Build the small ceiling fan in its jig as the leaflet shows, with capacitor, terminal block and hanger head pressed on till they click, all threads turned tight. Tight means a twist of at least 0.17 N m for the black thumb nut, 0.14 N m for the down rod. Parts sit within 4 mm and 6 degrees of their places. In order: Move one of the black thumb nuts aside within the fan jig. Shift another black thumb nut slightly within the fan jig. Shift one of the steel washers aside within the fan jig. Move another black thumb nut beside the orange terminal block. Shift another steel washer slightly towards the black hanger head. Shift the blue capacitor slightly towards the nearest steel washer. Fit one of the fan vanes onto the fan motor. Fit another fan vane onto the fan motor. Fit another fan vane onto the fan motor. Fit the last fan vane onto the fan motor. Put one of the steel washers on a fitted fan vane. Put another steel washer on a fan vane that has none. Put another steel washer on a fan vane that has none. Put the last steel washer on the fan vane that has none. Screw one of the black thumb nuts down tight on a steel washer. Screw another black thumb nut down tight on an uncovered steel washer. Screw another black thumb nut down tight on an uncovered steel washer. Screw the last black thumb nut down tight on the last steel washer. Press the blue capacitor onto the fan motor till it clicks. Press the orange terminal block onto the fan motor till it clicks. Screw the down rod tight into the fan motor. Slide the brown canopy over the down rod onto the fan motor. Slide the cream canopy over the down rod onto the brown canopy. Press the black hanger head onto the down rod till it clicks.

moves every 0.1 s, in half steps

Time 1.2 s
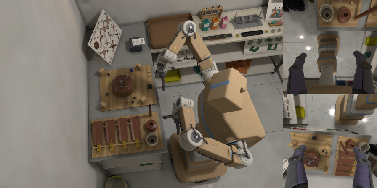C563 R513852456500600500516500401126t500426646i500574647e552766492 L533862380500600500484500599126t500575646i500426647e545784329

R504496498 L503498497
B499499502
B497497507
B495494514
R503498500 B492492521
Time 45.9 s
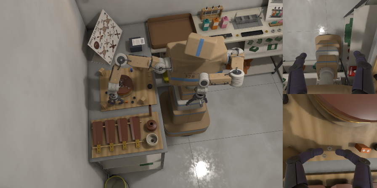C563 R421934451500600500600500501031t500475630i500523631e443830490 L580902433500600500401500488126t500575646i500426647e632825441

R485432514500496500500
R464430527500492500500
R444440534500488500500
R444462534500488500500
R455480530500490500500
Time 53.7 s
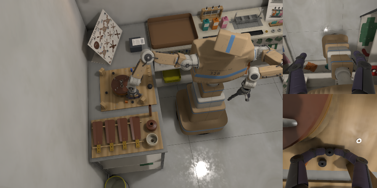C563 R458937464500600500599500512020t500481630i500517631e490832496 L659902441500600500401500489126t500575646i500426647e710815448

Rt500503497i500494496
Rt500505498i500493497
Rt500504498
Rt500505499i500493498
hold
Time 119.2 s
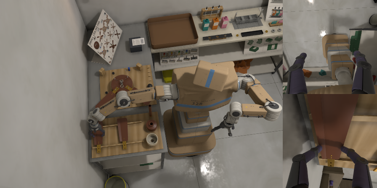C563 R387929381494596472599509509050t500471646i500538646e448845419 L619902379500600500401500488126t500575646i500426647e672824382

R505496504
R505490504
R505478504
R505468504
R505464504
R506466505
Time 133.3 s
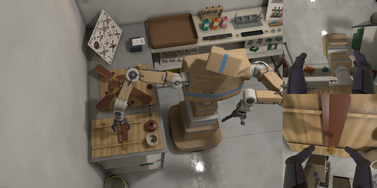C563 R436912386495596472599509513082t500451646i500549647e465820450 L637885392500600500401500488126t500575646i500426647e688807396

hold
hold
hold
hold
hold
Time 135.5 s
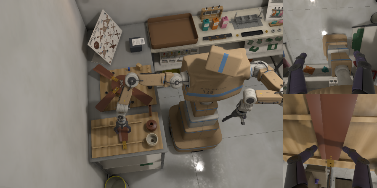C563 R437929387494596473599509509068t500458646i500542647e464827445 L637885392500600500401500488126t500575646i500426647e689807396

Rt500505500i500495500
R502496501t500505500i500495500
Rt500505500i500501500
Rt500505500i500502500
Rt500505500
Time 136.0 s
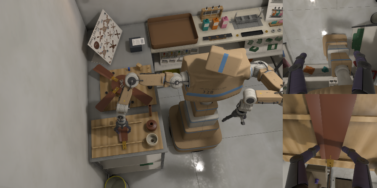C563 R437929387494596473599509509059t500465646i500541647e464827445 L637885392500600500401500488126t500575646i500426647e689807396

Rt500505500
R503498503t500505500
Rt500505500
Rt500503499i500494499
Rt500508498i500485498
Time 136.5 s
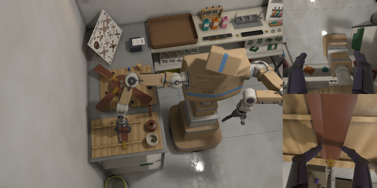C563 R437929387493596473599509509053t500470646i500540646e464827445 L637885392500600500401500488126t500575646i500426647e689807396

R502500501t500513496i500478496
Rt500514496i500480496
R502498501i500481497
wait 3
R502494501
R502488501
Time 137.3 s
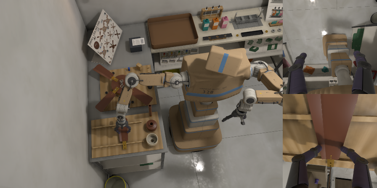C563 R437929387494596473599509509051t500470646i500537646e464827445 L637885392500600500401500488126t500575646i500426647e689807396

R502480501
R503474503
R503468503
R503460505
R500444518500504500500
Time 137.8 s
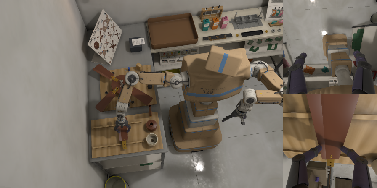C563 R437922387493596473599509509051t500470645i500538646e465823447 L637885392500600500401500488126t500575646i500426647e689807396

R500432540498510499500
R499436565498516499500
R499444589500522500500
R497456601500524500500
R497464606498526499500
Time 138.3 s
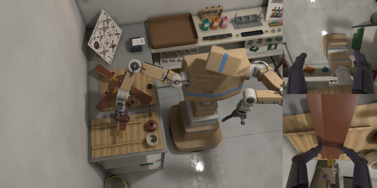C563 R436908406489596473599510493051t500470645i500538646e470811464 L637885392500600500401500488126t500575646i500426647e689807396

R497472609500526497500e535478573
R497476609501528498500
R497480609501528498500
R497484606500526500500
R498486594500522500500
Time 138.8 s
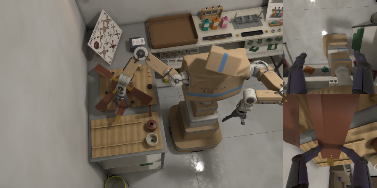C563 R435902434483596477594509468051t500470645i500538646e482805483 L637885392500600500401500488126t500575646i500426647e689807396

R497490580500520500500e529464509
R497492577501520498500e520426456
R497492585501522498500e513422434
R497488601500524500500e511448448
R497488604499524502500e507476477
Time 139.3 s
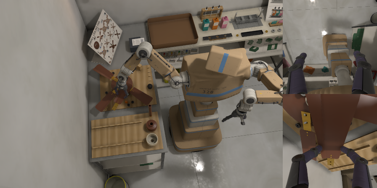C563 R434901457479596481586508449050t500470645i500538646e487791476 L637885392500600500401500488126t500575646i500426647e689807396

R498492599499524502500e504492495
R499494577500520500500e498500499
R499496555500514500500e495504496
R501496530e495504496
hold
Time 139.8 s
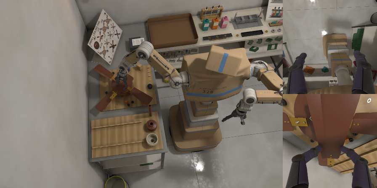C563 R433900475476596484577508437051t500470645i500538647e488790475 L637885392500600500401500488126t500575646i500426647e689807396

R502498504
hold
hold
B495504500
B485510500
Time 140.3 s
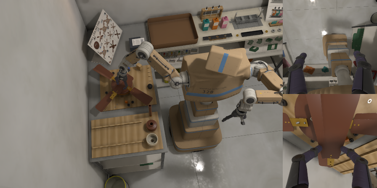C563 R433900476477596484577509437051t500470645i500538647e488790476 L637885393500600500401500488126t500575646i500426647e689807397

B474517500
B464523500
B455529499
B450532499
B448533500
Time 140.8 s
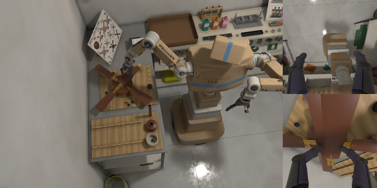C563 R444900499476596484577508437051t500470645i500538647e499790498 L648884415500600500401500488126t500575646i500426647e700807418

B448533500
B451532499
B459527499
B467521500
B478514500
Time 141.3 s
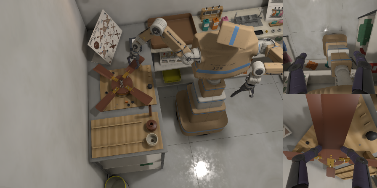C563 R457900524476596484577508437051t500470645i500538647e511790523 L660884441500600500401500488126t500575646i500426647e711807443

B488508500
hold
hold
hold
hold
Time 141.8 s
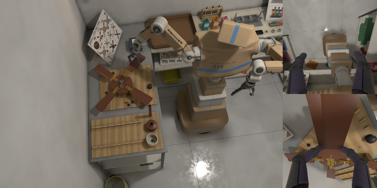C563 R458900526476596484577508437051t500470645i500538647e513790527 L661885443500600500401500488126t500575646i500426647e713807447

hold
hold
hold
R502508501496500502500
R503520500493498502500e488520511
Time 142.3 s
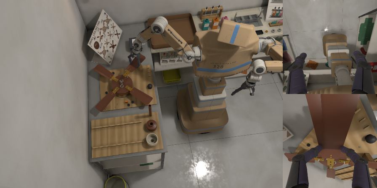C563 R458901526476596483577508437051t500470645i500538647e513791527 L661885443500600500401500488126t500575646i500426647e713807447

R502530501493498502500e479526503
R502534501e479528503
R502526501499500502500e486522504
R503512503
R503502503
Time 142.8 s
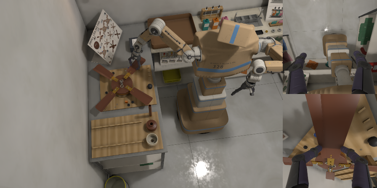C563 R458909526475595480577507437051t500470645i500538647e509796528 L661885443500600500401500488126t500575646i500426647e713807447

hold
hold
hold
R503500503
R503504503
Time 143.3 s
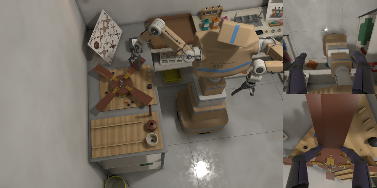C563 R458909526475595480577507437051t500470645i500538647e509797529 L661885443500600500401500488126t500575646i500426647e713807447

R503506503501500498500
R503506503
R502506501
R502506501
hold
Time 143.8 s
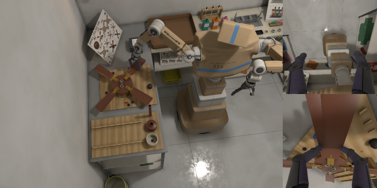C563 R458912526476595481578507437051t500470645i500538647e507798529 L661885443500600500401500488126t500575646i500426647e713807447

hold
hold
R503500503
R503502503
R502506501
